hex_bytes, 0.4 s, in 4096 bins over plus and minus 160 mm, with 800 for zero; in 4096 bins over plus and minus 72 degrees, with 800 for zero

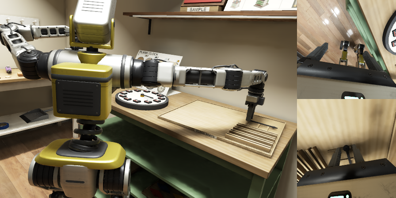R 536 355 988, 0 100 -1, 62 0 78, 36. L -359 217 1107, 0 100 0, 100 0 0, 110. Base. Camera 388, 2 29 96, 100 -8 0

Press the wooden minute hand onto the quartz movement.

7FB8018267FC806800ACB800800800800800800000800800800
